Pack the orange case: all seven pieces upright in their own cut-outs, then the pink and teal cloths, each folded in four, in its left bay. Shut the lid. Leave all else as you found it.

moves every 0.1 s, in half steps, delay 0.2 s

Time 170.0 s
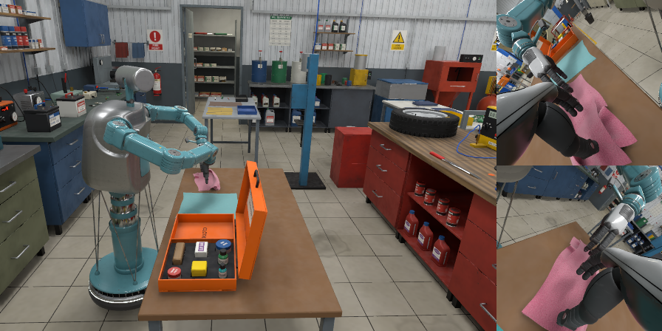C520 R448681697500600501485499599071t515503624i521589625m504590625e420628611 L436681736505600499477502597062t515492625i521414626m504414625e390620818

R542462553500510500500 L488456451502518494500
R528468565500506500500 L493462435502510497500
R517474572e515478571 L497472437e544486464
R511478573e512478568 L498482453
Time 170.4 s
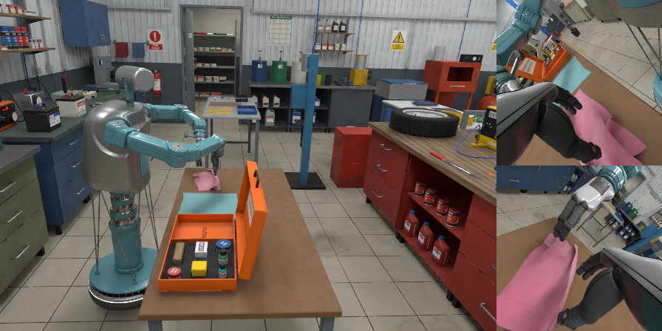C520 R459672704499600501494499600071t515504624i521589625m504590625e424624621 L433671730512599499494502600070t515496625i521411626m504411625e393617816

R506484559 L500490476
R503490541
R503494521
L498500499
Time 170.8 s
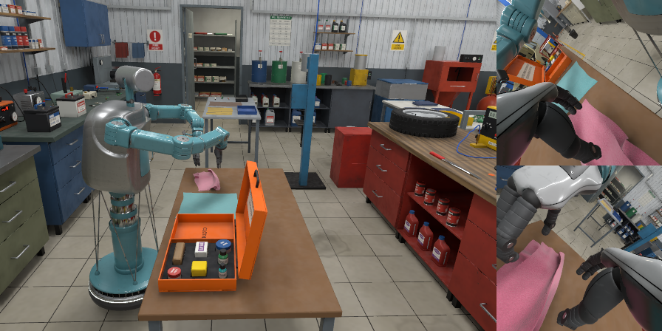C520 R462667719499600501495499600071t515504624i521589625m504590625e427620635 L432667720512599499496501600070t515496625i521411626m504411625e400615810

hold
hold
hold
hold
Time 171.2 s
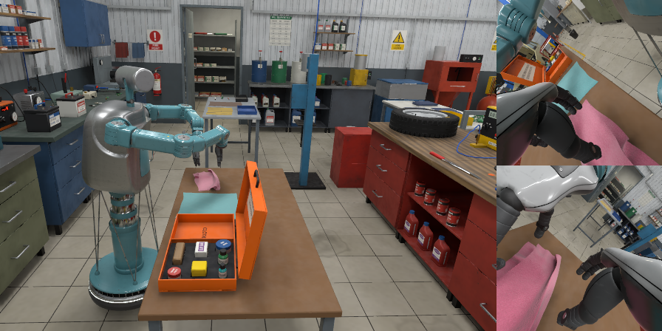C520 R462667721500600501495499600071t515504624i521589625m504590625e427620638 L432667720512599499496502600070t515496625i521411626m504411625e400615810

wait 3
R502500487500498500500 L498508513501500503500
R503500471500496500500 L494518527502498504500
R505500457500496500500 L487532544503498507500
R506500448500494500500 L482540555503498507500
R507500444500494500500 L481544564504498508500
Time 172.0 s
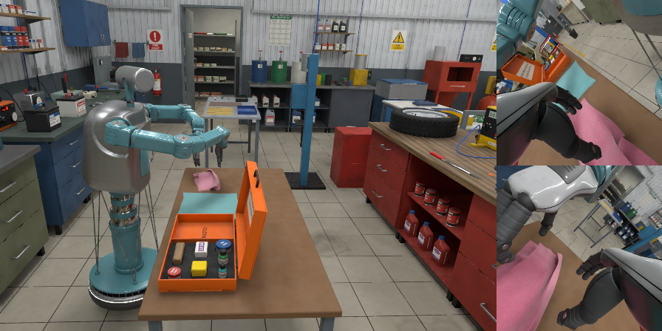C520 R462667719500600501494499600071t515504624i521589625m504590625e427620636 L432668723511599500495501600070t515496625i521411626m504411625e398616812

R505500443500492500500 L481546567505498511500
R505500443500492500500 L482546565505496511500
R507500444500494500500e494496462 L483546561504496508500
R505502453499494502500 L488548550504498505500
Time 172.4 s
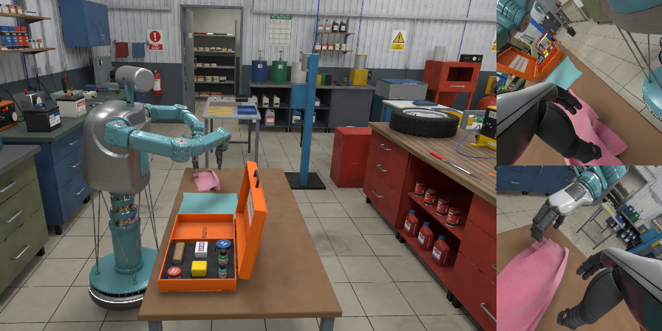C520 R463667707500600501489499599071t515504624i521589625m504590625e426621627 L427677736505600502494498600070t515496625i521411626m504411625e389618819

R505500465 L491548538504500505500
R502500482 L496544524
R500500493 L498534513
L499520504e500502500
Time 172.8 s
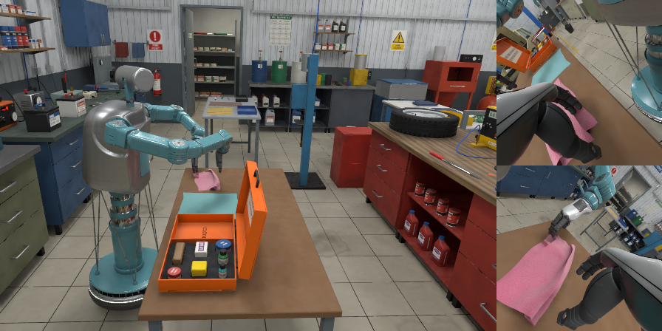C520 R465667697500600501485499599071t515504624i521589625m504590625e424621620 L424688747500600505492495600070t515496625i521411626m504411625e383620822

L501508503e503496499
L502504511
L505504521
L508504527
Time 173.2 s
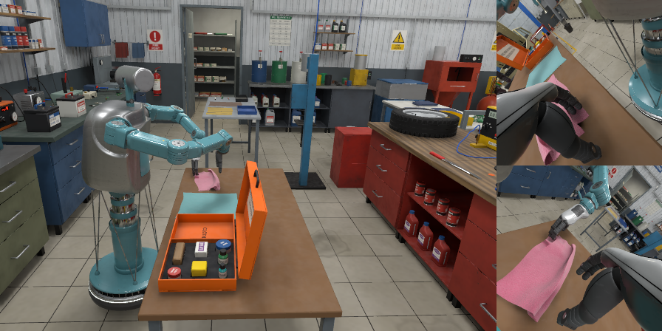C520 R464666696500600501485499599071t515504624i521589625m504590625e424621620 L424692748500600505492495600070t515496625i521411626m504411625e382621822

L508502527
L508490520m499504501
L510478510502498501500
L520474485500496500500m500502500
